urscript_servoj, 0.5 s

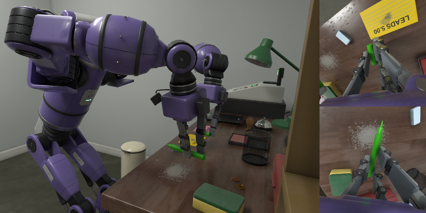R joints 127 80 -96 84 -64 71 -138, 678 -254 84, 8 25 -96, 25 93 26, 13. L joints 130 49 -91 79 -67 76 -141, 658 -19 73, -5 -17 -98, 26 95 -18, 15. Torso joints 347. Camera 838 -785 306, -42 88 -20, 90 44 4
servoj([2.2192, 1.4046, -1.6768, 1.4737, -1.1091, 1.2455, -2.4126]) # right
rq_move(229) # right
servoj([2.2706, 0.8561, -1.5946, 1.3726, -1.1632, 1.3285, -2.4585]) # left
rq_move(225) # left
set_torso([0.347])

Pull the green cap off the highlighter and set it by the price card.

servoj([2.2472, 1.4400, -1.7642, 1.4828, -1.2700, 1.3645, -2.4148]) # right
rq_move(255) # right
servoj([2.2652, 0.7761, -1.6898, 1.2724, -1.2733, 1.3551, -2.4767]) # left
rq_move(255) # left
set_torso([0.348])
